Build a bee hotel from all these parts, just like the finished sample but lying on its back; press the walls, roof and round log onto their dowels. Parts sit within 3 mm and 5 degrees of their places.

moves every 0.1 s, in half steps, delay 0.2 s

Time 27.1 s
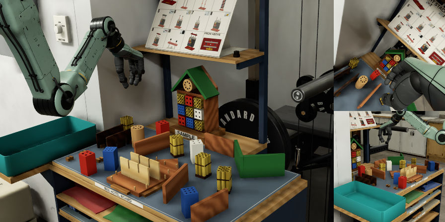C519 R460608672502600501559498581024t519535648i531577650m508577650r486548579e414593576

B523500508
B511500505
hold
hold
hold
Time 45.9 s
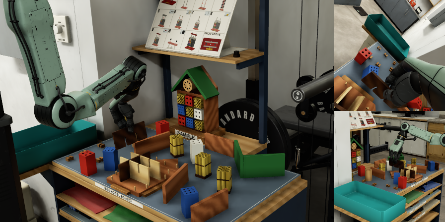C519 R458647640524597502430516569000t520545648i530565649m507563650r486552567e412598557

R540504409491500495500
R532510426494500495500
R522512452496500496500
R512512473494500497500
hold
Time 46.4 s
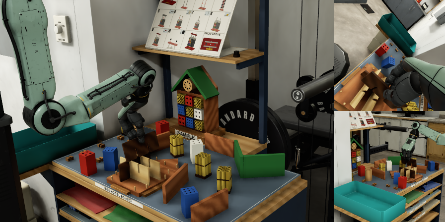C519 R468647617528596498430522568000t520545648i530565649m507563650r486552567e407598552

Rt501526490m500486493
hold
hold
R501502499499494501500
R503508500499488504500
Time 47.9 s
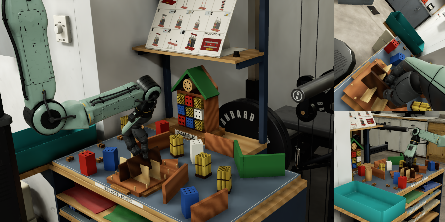C519 R469660614528596497427523564000t520545648i530564649m509564650r486552567e408598552

R501504499509500511500
R507504493518500519500
R509506490521500519500
R509506490518500519500
R508506494512500514500
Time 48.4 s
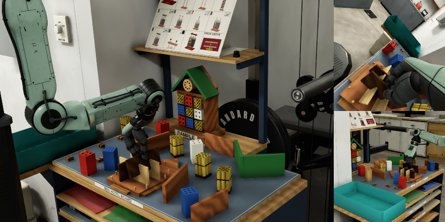C519 R469661614521598504425513565000t520545648i530564649m509563650r486552567e409598553

R506506497506500505500
R503504497501500501500
hold
hold
hold
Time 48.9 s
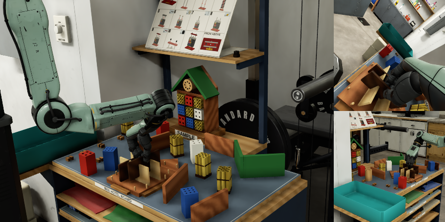C519 R470662613511598514425499566000t520545648i530565649m509564650r486552567e412598554

R501514501
R500528500
R500526500
R501520499
hold
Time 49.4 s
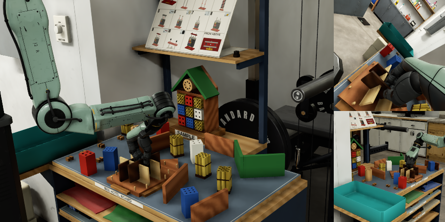C519 R470666613511599513425499566000t520545648i530565649m509564650r486552567e413598554

R500504500
hold
hold
R500502500t500520493i499491497m499489495
R500500500t500507498i500497499m500496498
Rt500499500i499500500m499500500
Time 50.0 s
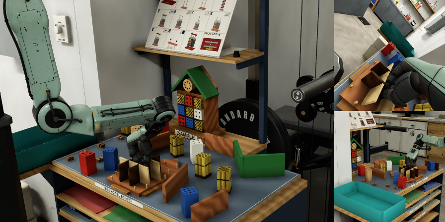C519 R470668613511599513425499566000t520545648i530565649m509564650r486552567e413598554

R500498500i499501500m499501500
hold
R500496500t500500499i500501499m500501499
Rt500498499i500503499m500503499
R500494500t499493500i500508500m500509499r500498503
R501480499t499490500i501511500m500512499r500497507
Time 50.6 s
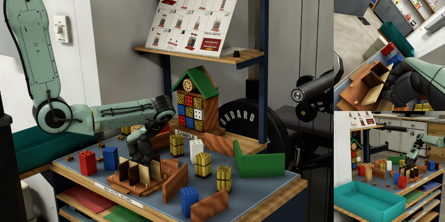C519 R470667613511599513425499566005t520543649i530567650m508566651r486552567e413598554

R507468495500508500500t500490501i501511501m500512500r500497508
R526464486499530501500t500495500r500498507
R544468475499550504500r500500505
R555482469499562504500r500500504
R559496465497568503500
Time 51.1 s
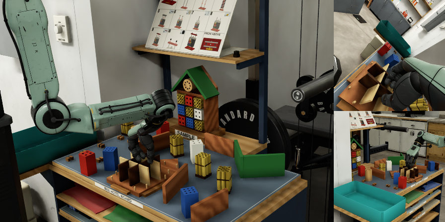C519 R473661612512599512432499573029t519532649i531580650m508580650r486548576e412598554

R558502464499570501500m500499500
R555502464499570501500
R554502462499570501500
R552504461499570501500
R551504460499570501500
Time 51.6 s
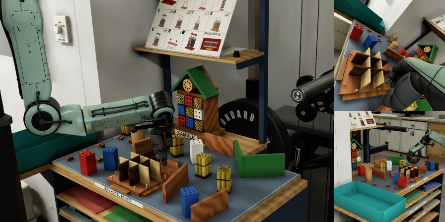C519 R489659602512599503490498599030t519532648i531581650m508580650r486548580e406598552

R548502457499570501500
R545502457499570501500
R543502456500570500500
R539502457500568500500
R535502459501564501500
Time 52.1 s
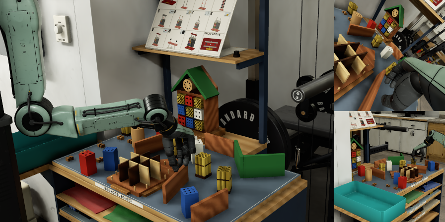C519 R503660590507600496555500584030t519532648i531581650m508580650r486548580e401598551

R532502459501562499500
R531502458500560500500
R529502459500560500500
R528502458500560500500
R525502458501560499500
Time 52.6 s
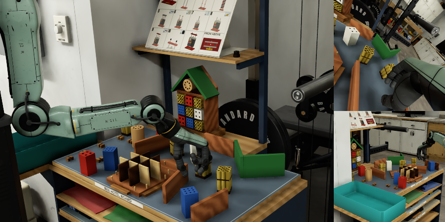C519 R512660578502600495593500536030t519532648i531581650m508580650r486548580e400598551

R522502455501562499500
R522504452500564500500
R522502450500566500500
R520502448501568499500
R518506448501564499500
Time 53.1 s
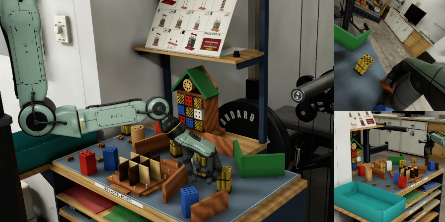C519 R519661565499600498597500477030t519532648i531581650m508580650r486548580e405598551

R514512453500558500500
R508512464497544500500
R506512479497528500500
R502508491
hold
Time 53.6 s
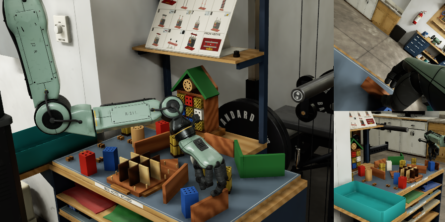C519 R523663552500600501570500428030t519532648i531581650m508580650r486548580e415598553

hold
R497524500500500500500
R499544499
R500538500
R500520500
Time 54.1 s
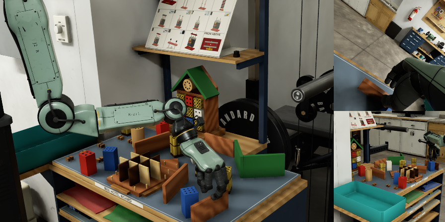C519 R523666551500600500566500425030t519532648i531581650m508580650r486548580e416598554

R500508500
R499502499
hold
hold
Rt500501500i500498500m500498500
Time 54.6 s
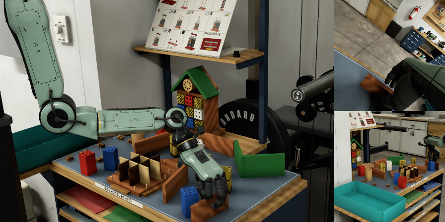C519 R523671551500600500566500425030t519532648i531581650m508580650r486548580e417598554

Rt500504500i500495500m500495500
Ri500495500m500495500
Rt500504500i500495500m500495500
Rt500503500i500495500m500495500
Rt500503500i500495500m500495500
Rt500503500i500494500m500495500
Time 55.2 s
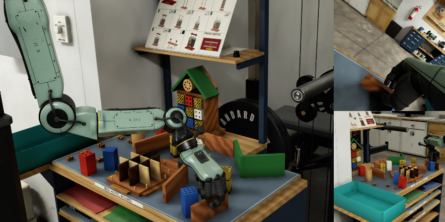C519 R523671551500600500566500425019t520536648i531575650m508574650r486548580e417598554

Rt500504500i500494500m500495500
Ri500494500m500495500
Rt500499500i500494500m500497500
Rt500506498i499497498m500498498r500500499
Rt501514496i498495497m499496497r500500497
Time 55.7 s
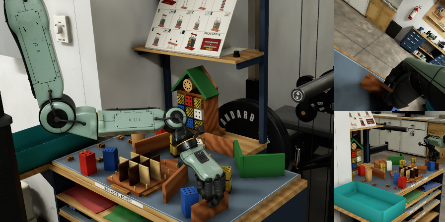C519 R523671551500600500566500425010t520539649i531567651m508567650r486548580e417598554

Rt502520494i498494497m499494497r500500496
hold
Ri499491497m500492497r500500497
Rt502516495m499491496r500500497
Rm499491496r500500497
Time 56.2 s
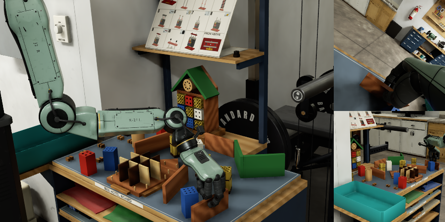C519 R523672551500600500566500425007t519541648i531567650m508567650r486548576e417598554

R500498500r500501497
R499486501r500501497
R499468501
R497440503r500501497
R496418507
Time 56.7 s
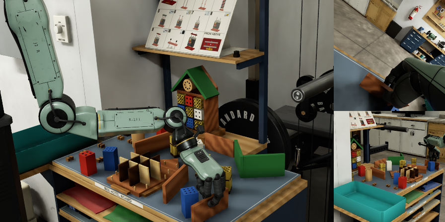C519 R523670551500600500566500425007t520541648i531566650m508567650r486549571e417598554

R484412520
R470418538500498500500r500502499
R453446557
R441476573500496503500
R434494581500496503500
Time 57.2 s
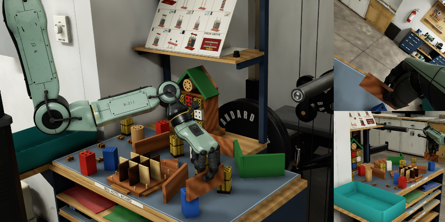C519 R520650556501600500566500425007t520541648i531566650m508567650r486551568e413598553

R434498583501496501500
R433498582501496501500
R433498582501496501500
R433500582500496503500
R434500581502496504500
